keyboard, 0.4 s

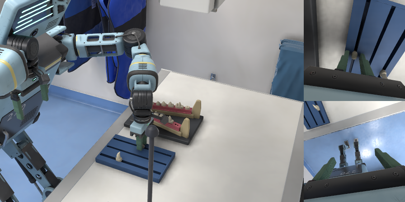R -363 719 1044, 0 100 0, -44 0 -90, 110. L -13 978 1177, 0 100 0, -41 0 -91, 30. Base. Camera 1015, 1 55 83, 100 -3 0

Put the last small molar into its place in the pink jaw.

L> x30
